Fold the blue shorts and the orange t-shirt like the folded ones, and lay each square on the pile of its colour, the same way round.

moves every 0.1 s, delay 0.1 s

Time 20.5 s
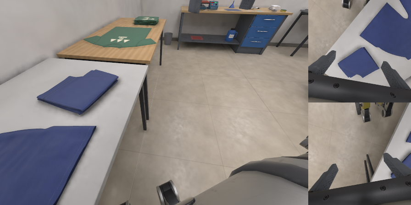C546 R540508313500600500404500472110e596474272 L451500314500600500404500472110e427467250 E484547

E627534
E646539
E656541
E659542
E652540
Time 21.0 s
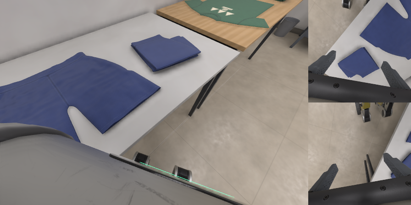C558 R588504264500600500412500548110e599470196 L526496327500600500412500548110e464463298 E528559

E638536
E616530
E587523
E555515
hold
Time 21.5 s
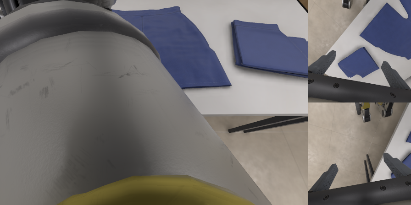C567 R591501212500600500455500589110e561467149 L576493299500600500455500589110e509460310 E563568

hold
hold
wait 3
E499499
E490497
E469491
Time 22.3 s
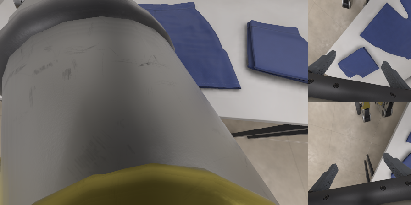C568 R591501209500600500458500591110e559467148 L578493297500600500457500591110e511460310 E565569

E439484
E407475
E380468
E360462
E350459
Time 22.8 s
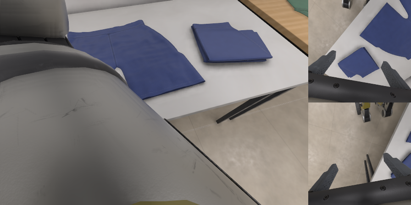C560 R592504253500600500419500559110e594469184 L538496324500600500419500559110e473462303 E536561

E350459
E360462
E380468
E408476
E442485
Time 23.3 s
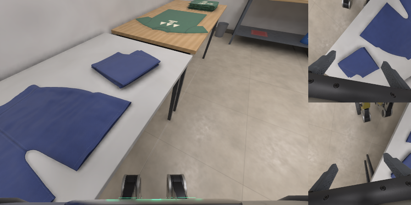C549 R554508305500600500401500490110e602473255 L467499322500600500401500490110e432466263 E494550

hold
hold
hold
hold
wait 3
B500500496
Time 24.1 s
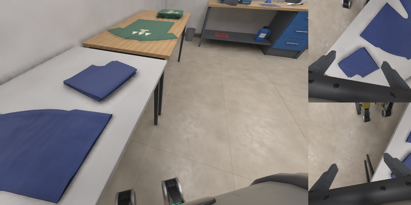C547 R546508310500600500402500480110e599474265 L458500318500600500402500480110e429467255 E488548

B500500485
B500500472
R501500500 L501500500 B500500460
L501500500 B500500449
R501500499 L501500500 B500500440
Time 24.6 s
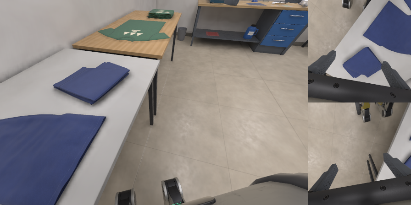C547 R546508310500600500402500480110e600474262 L458500318500600500402500480110e430467257 E488548

B500500433
R501500500 L501500500 B500500428
B500500426
B500500427
B500500430
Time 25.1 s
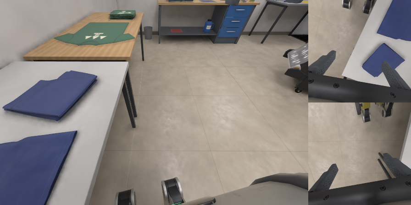C547 R547508310500600500402500480110e599474264 L458500318500600500402500480110e430467255 E488548

B500500435
B500500442
B500500452
R499500500 B500500463
L499500500 B500500475
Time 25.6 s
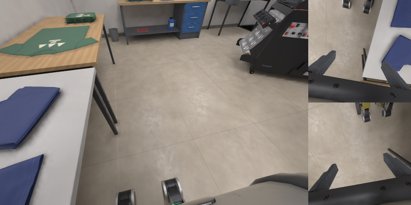C547 R547508310500600500402500480110e599474263 L458500318500600500402500480110e430467256 E488548

B500500488
R499500500 L498500500 B506500498
B520500501
B536500501
B545500500
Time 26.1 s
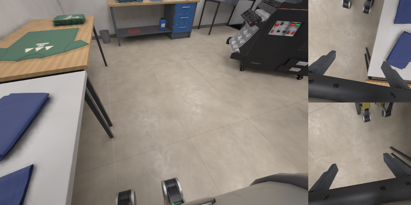C547 R546508310500600500402500480110e598474268 L458500318500600501402500480110e429467258 E488548

L500501502 B544500500
B534500500
B517500500
B503500501
B497500505
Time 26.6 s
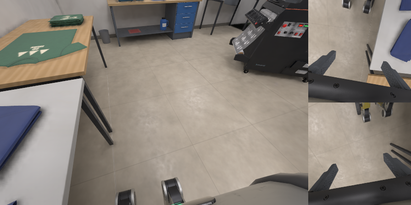C547 R546508310500600500402500480110e599474264 L458500318500600500402500480110e429467255 E488548

B498500510
B500500515
B500500520
R499500500 B500500525
B500500529
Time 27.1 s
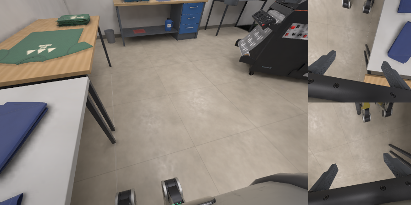C547 R546508310500600500402500480110e598474266 L458500318500600500402500480110e429467255 E488548

L499500500 B501500534
R500500501 B501500538
B500500542
B500500546
B500500551
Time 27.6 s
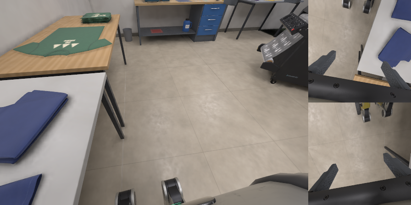C547 R546508310500600500402500480110e598474266 L458500318500600500402500480110e428467254 E488548

B500500555
B500500558
B500500561
B500500564
R499500500 B500500567
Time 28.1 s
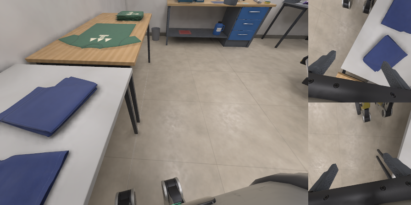C547 R546508310500600500402500480110e597474267 L458500318500600500402500480110e428467253 E488548

B500500570
L499500500 B500500573
B500500576
B500500578
L500500499 B500500579
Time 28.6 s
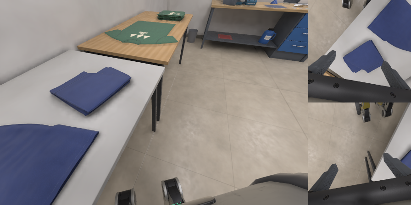C547 R546508310500600500402500480110e597473268 L458500318500600500402500480110e428467253 E488548

B500500581
B500500582
B500500583
B500500584
B500500585
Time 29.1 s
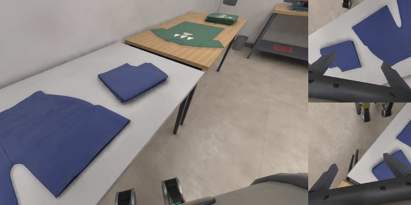C547 R546508310500600500402500480110e597473268 L458500318500600500402500480110e428467253 E488548

B500500585
B500500585
L500500500 B500500584
B500500584
B500500583
